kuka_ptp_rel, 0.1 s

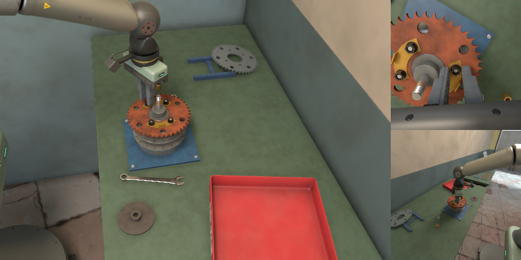R joints 11 23 23 94 -9 65 160, 552 54 132, 0 0 -100, -55 83 0, 17. Torso joints 426. Camera 487 -669 777, 18 66 -73, 97 -22 4

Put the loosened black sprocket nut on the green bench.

PTP_REL {A1 -0.40, A2 0.16, A3 -0.49, A4 0.20, A5 0.11, A6 -0.44, A7 2.04}
